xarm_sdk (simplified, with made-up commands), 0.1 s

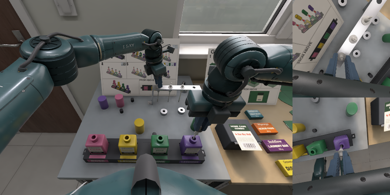R 314 -155 191, 1 0 -100, 0 -100 0, 10. L 581 -59 135, 7 -20 -98, -94 -35 1, 20. Base. Head 0 45. Camera 111 0 505, 71 0 -70, 0 -100 0
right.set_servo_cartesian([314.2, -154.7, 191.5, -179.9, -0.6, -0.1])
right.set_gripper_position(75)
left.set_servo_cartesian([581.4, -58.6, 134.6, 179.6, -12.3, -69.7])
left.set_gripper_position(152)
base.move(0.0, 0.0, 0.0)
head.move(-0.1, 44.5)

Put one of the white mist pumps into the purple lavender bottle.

right.set_servo_cartesian([313.6, -155.0, 164.5, -179.8, -0.7, -0.1])
right.set_gripper_position(50)
left.set_servo_cartesian([581.3, -58.6, 132.0, 179.7, -12.3, -69.7])
base.move(-0.2, 0.0, 0.0)
